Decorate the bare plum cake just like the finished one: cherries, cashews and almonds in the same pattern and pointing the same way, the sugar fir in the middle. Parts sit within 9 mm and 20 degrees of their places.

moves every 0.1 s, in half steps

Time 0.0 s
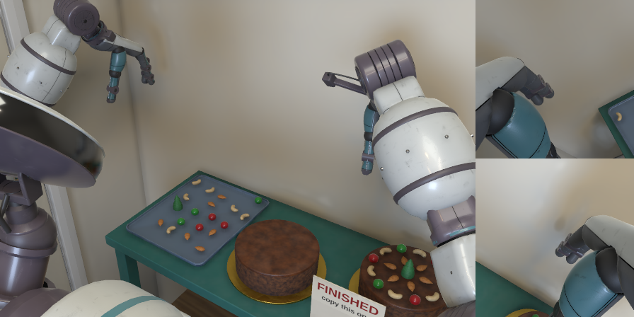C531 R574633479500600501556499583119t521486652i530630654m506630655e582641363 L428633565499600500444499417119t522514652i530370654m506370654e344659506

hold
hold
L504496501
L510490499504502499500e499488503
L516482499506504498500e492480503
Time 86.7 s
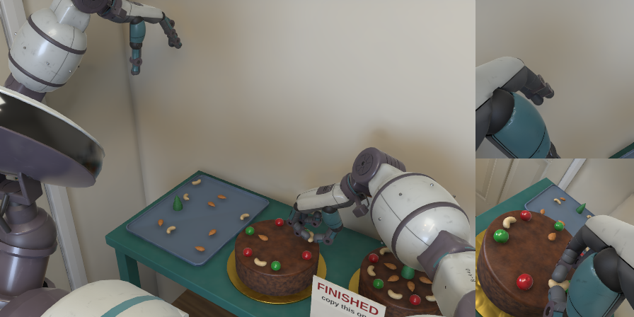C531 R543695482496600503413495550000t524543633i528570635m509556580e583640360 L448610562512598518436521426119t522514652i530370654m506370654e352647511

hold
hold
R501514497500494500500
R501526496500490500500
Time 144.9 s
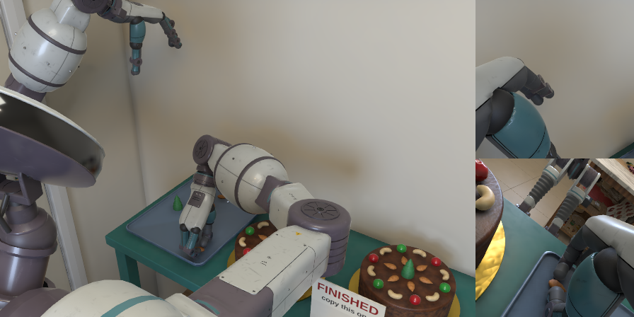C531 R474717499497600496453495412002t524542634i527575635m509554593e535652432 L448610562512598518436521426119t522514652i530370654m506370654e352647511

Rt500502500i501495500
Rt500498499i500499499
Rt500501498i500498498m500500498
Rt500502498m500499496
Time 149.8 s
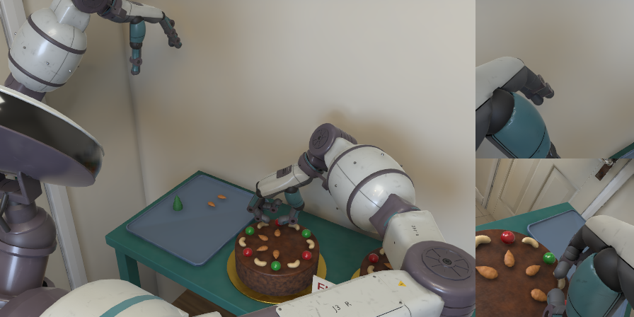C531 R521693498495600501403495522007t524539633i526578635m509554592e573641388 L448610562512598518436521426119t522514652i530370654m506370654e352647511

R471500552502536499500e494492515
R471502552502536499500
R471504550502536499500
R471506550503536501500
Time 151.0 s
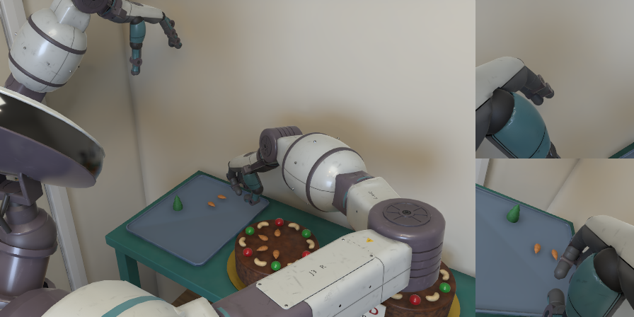C531 R503698531497600503448496585007t524539633i526578635m509554592e564632405 L448610562512598518436521426119t522514652i530370654m506370654e352647511

R473516551502536499500e469478540
R473518550502536499500e466480543
R472520548502536499500
R472522548501536497500
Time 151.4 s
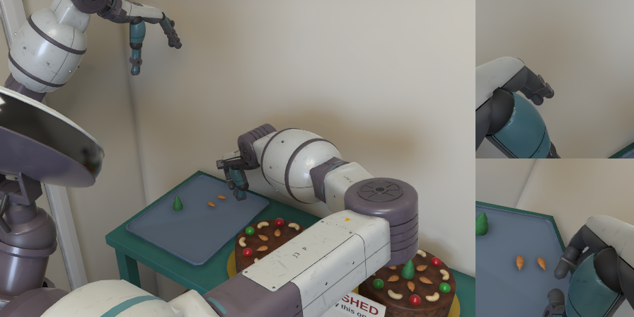C531 R497702542498600504472495596007t524539633i526578635m509554592e557629415 L448610562512598518436521426119t522514652i530370654m506370654e352647511

R473520550501536497500
R473522550502536499500
R476528546501536497500
R478534539501534497500e452512544
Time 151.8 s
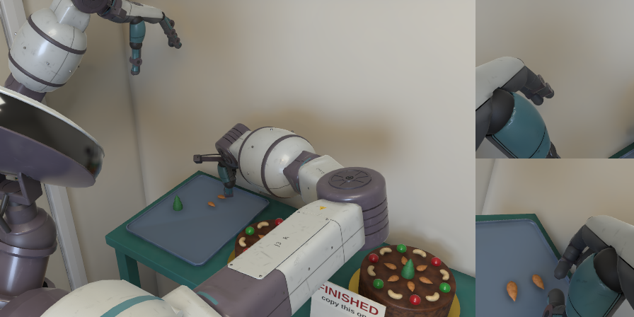C531 R492706553499600504498496600007t524539633i526578635m509554592e547630425 L448610562512598518436521426119t522514652i530370654m506370654e352647511

R481534532501530497500e457512536
R489522518502518499500
hold
R502500499501502497500
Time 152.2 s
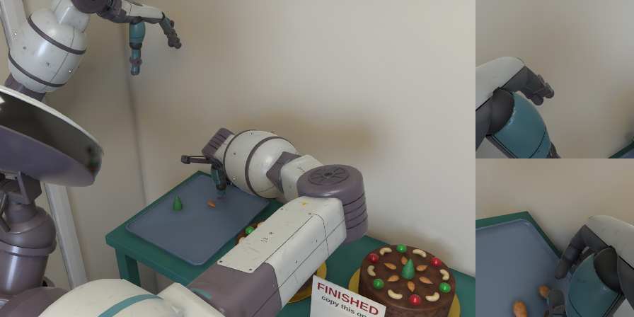C531 R489711557500600505512495599007t524539633i526578635m509554592e541632430 L448610562512598518436521426119t522514652i530370654m506370654e352647511

hold
hold
hold
hold
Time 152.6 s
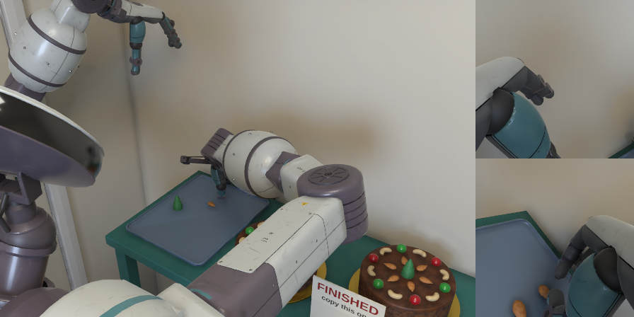C531 R489711557501600505513495599007t524539633i526578635m509554592e541632430 L448610562512598518436521426119t522514652i530370654m506370654e352647511

R500502500
R500502500
hold
hold
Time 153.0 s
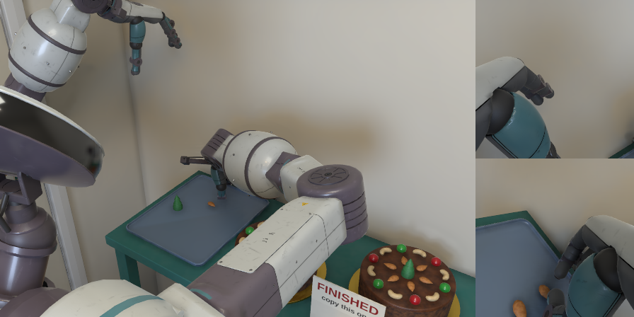C531 R489711557501600505513495599007t524539633i526578635m509554592e541632430 L448610562512598518436521426119t522514652i530370654m506370654e352647511

R494516502
R490530501
R492530501
R498518501
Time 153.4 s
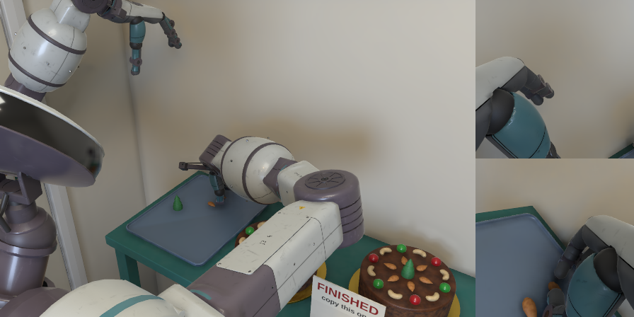C531 R488716557501600505513495599007t524539633i526578635m509554592e540635431 L448610562512598518436521426119t522514652i530370654m506370654e352647511

hold
hold
Rt500502500i500499500
Rt500505500i500495500
hold
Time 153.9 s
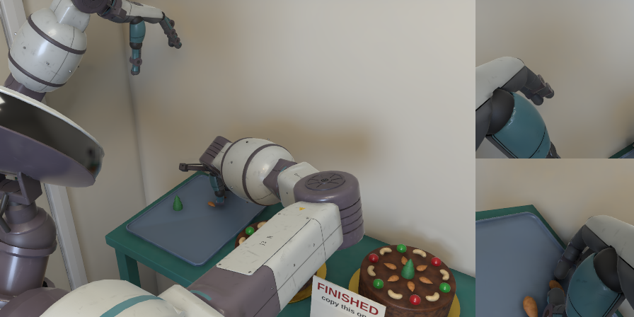C531 R488717557501600505513495599004t524541633i526576635m509554592e540636431 L448610562512598518436521426119t522514652i530370654m506370654e352647511

Rt500504500i500495500
Rt500498500i500499500
Rt500500499i500498499m500500499
Rt501502498m500499496
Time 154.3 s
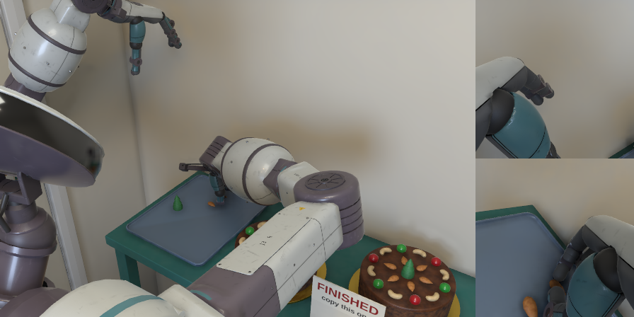C531 R488717557501600505513495599002t524542633i527573635m509554592e540635431 L448610562512598518436521426119t522514652i530370654m506370654e352647511

Ri501497499
Rt501503499m500500496
R500496500m500500496
R500492500m500500496
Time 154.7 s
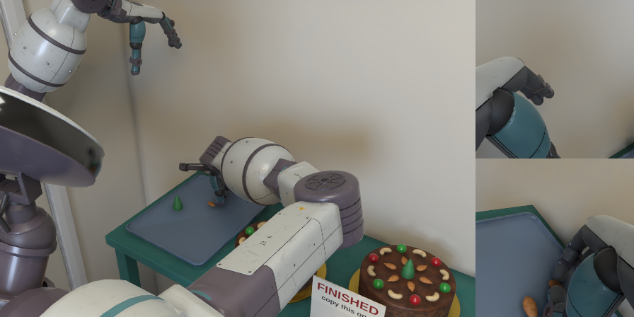C531 R488716557501600505513495599000t524543632i527573635m509554587e540635431 L448610562512598518436521426119t522514652i530370654m506370654e352647511

R501482497501498502500i500497498m500500496e507486496
R505474490501496502500m500500496e514478491
R521464469500492500500e533472474
R536462445500486500500m500501498e558472448
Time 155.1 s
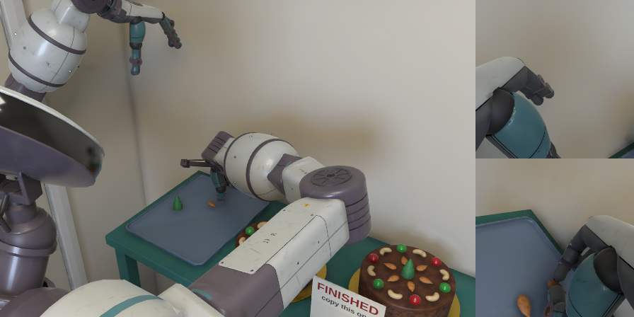C531 R489711554501600505509495599000t525543633i527572635m509554582e544631428 L448610562512598518436521426119t522514652i530370654m506370654e352647511

R549458428500480500500e570470434
R552460419498478501500e576470419
R556460415498478501500e574470413
R555464414498478501500e569474411
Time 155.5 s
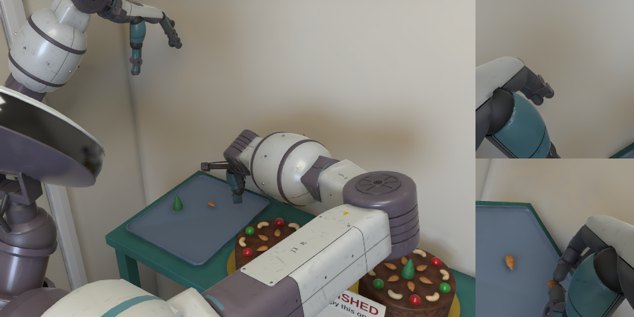C531 R500702538501600506494494600001t525543633i527572635m509555581e559625412 L448610562512598518436521426119t522514652i530370654m506370654e352647511

R556466415498478501500e562474409
R557466415497478503500e556478409
R557470413497478503500e552484406
R558476410498478501500e549492403
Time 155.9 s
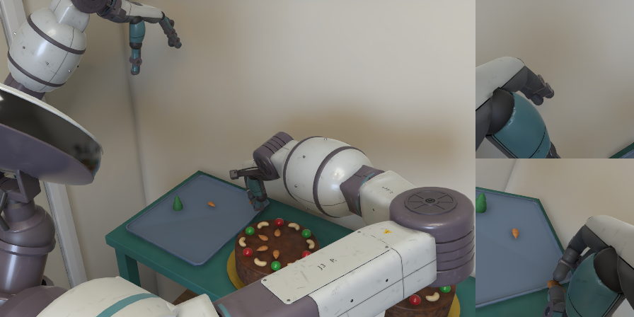C531 R512695519499600506478494597001t525543633i527572635m509555581e572620392 L448610562512598518436521426119t522514652i530370654m506370654e351647511

R558476410498478501500e543494403
R558478410498478501500
R558486410498478501500
R557498413496478501500
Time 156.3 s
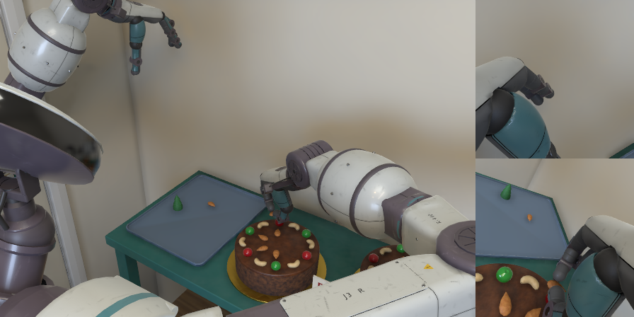C531 R524691500499600506463494593001t525543633i527572635m509555581e580621370 L448610562512598518436521426119t522514652i530370654m506370654e351646511

R546514431496480501500e520516428
R531528454498486501500
R516522478498492501500
Rt499502499i500498499
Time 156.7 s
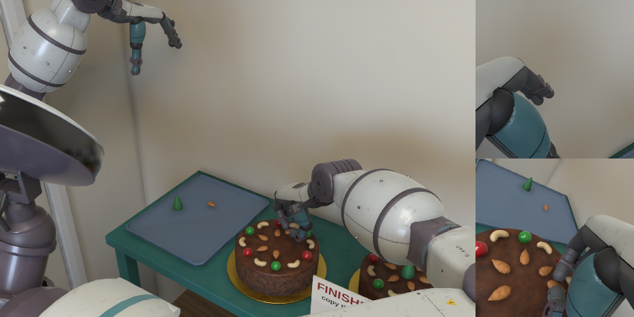C531 R531695489498600505453494588001t525543633i527572635m509555581e583624359 L448610562512598518436521426119t522514652i530370654m506370654e352647511

Rt499501500i500498500m500500501
Rm500500502
Rm500500503
Rt500502499
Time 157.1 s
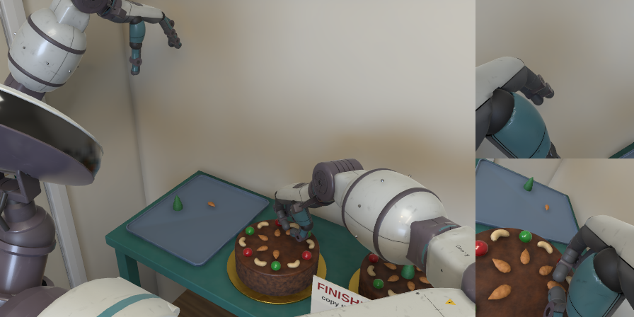C531 R531695489498600505453495588001t524542633i527572635m509555583e583624359 L448610562512598518436521426119t522514652i530370654m506370654e352647511

hold
R502500499
hold
hold
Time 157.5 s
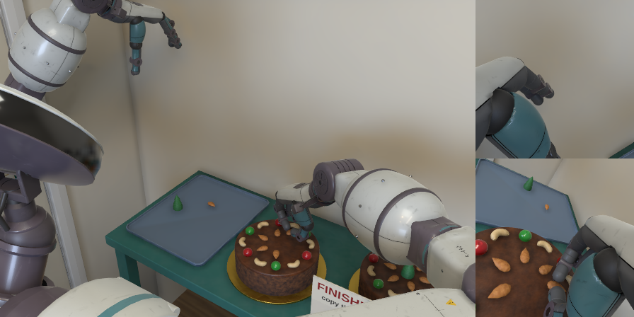C531 R532695489498600504453495588000t524542633i527572635m509555584e583624359 L448610562512598518436521426119t522514652i530370654m506370654e352647511

hold
R501504497500512500500
R502508495500522500500
R502514495500526500500
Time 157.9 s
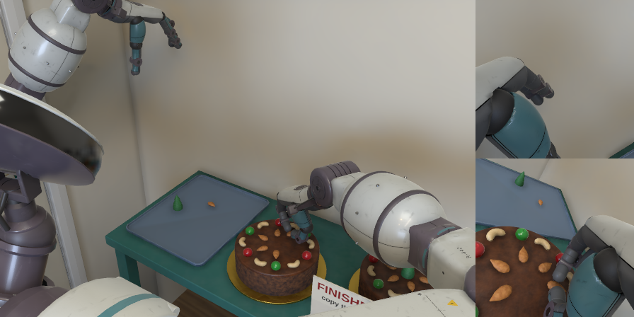C531 R532696488498600505463495593000t524542633i527572635m509555584e584623358 L448610562512598518436521426119t522514652i530370654m506370654e352647511

R501518497500526500500
R499518498
R500514500500504500500e501498497
R500508500t500501500i500499500
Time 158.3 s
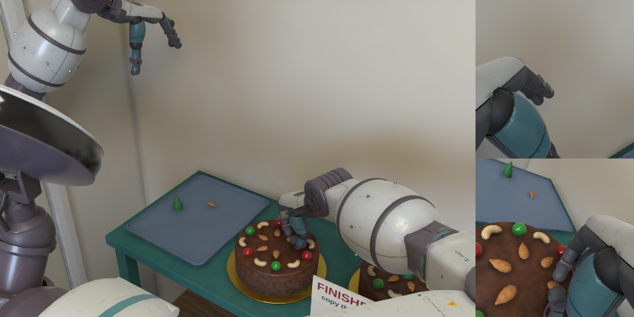C531 R532699488498600505471495596000t524543633i527572635m509555584e584624358 L448610562512598518436521426119t522514652i530370654m506370654e352647511

Rt500499500i500501500
hold
Rt500498500i500502500
Rt500496500i499505500m500500504
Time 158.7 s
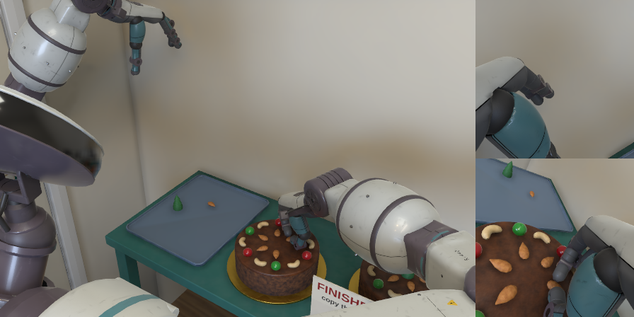C531 R532699488498600505471495596003t523541633i527573636m509555584e584623358 L448610562512598518436521426119t522514652i530370654m506370654e352647511

Rm500499506
Rt501498500m500500506
Rm500500504
Rm500500503
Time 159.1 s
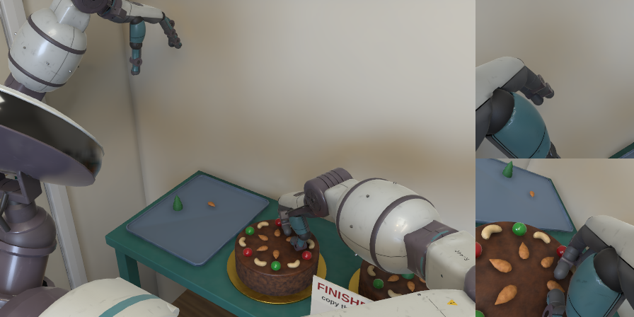C531 R532699488498600505471495596007t524538633i526577636m509554591e584623358 L448610562512598518436521426119t522514652i530370654m506370654e352647511

R500498500500502500500
R500484500
R498468505500506500500t500499500i500502500
R479462524500518500500t500498500
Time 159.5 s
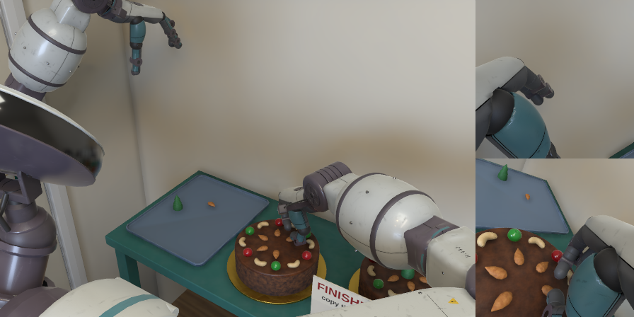C531 R532695489499600505475495597008t524538633i526578636m509554593e584622358 L448610562512598518436521426119t522514652i530370654m506370654e352647511

R460468543500528500500e487478555
R447482561500532500500e480478577
R442498566499534498500
R444504570501536497500
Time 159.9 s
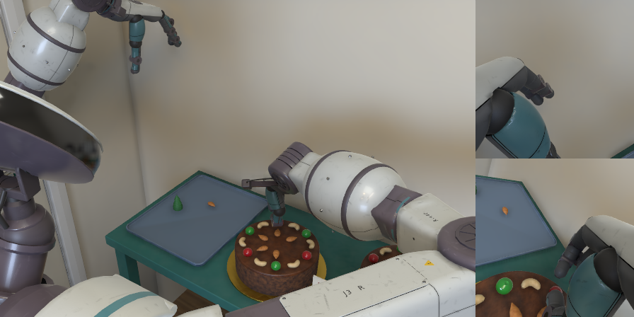C531 R520691502500600504499496600010t524537633i526579636m509554593e580618372 L448610562512598518436521426119t522514652i530370654m506370654e351646511

R443522562500536500500e464514599
R442518566502536499500e460512598
R442520566501536497500e451514603
R442522566501534497500e446514601
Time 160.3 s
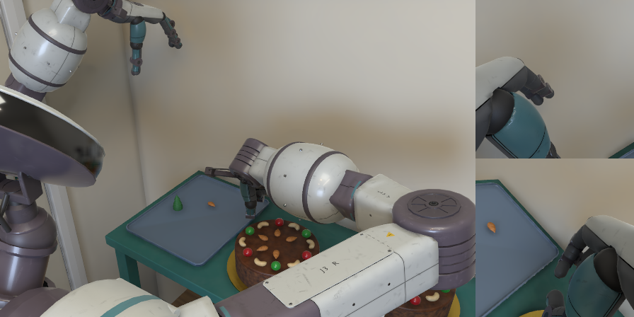C531 R508696516501600504526496596010t524537633i526579636m509554593e571621394 L448610562512598518436521426119t522514652i530370654m506370654e352647511

R444522566501534497500e442516596
R444528564501536497500e436524596
R444528564502536499500e429522594
R444532564500534500500e422520592
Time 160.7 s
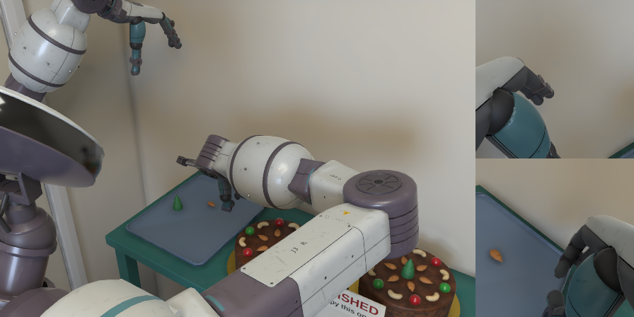C531 R497701530502600504550495586010t524537633i526579636m509554593e557625414 L448610562512598518436521426119t522514652i530370654m506370654e352647511

R446528565501534497500
R445536561499536498500
R447534561499534498500
R454534552501530497500e415526565
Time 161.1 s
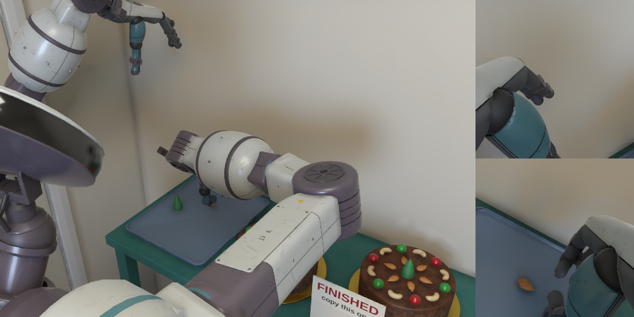C531 R485708543503600503570496571010t524537633i526579636m509554593e539631432 L448610562512598518436521426119t522514652i530370654m506370654e352647511

R463532540501524497500e428520550
R480520522502514499500
hold
hold
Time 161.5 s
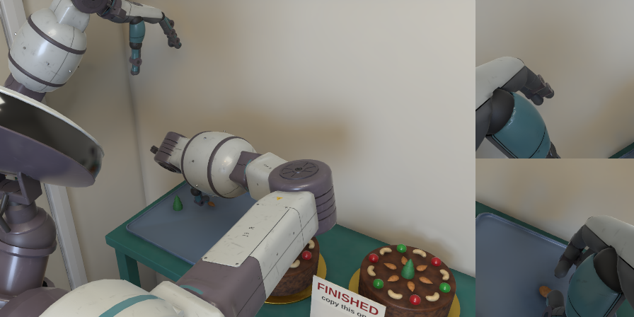C531 R482711547503600504576495564010t524537633i526579636m509554593e529634438 L448610562512598518436521426119t522514652i530370654m506370654e352647511

R502500499500500500500
hold
R498504501
R497516503
